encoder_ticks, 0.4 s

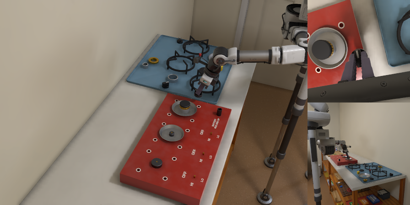R joints -106 102 98 97 73 63 15, 591 445 125, 33 -2 -94, -5 -100 1, 12. Torso joints 634. Base. Camera 316 1848 1164, 26 -74 -62, -93 -36 4
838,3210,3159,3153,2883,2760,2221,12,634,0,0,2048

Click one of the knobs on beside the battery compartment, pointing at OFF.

808,3176,3152,2996,2851,2815,2395,0,634,0,0,2048
